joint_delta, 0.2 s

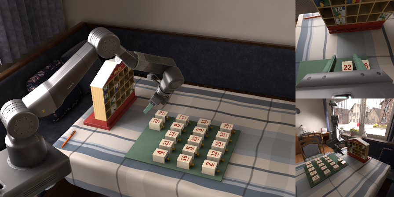R joints 14 68 48 29 87 -132, 654 -99 122, -19 55 -81, 94 34 1, 55. Torso joints 499. Base. Camera -463 -1225 1134, 60 61 -52, 69 -72 -5

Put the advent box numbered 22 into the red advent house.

R523540433491534495500 B500500500
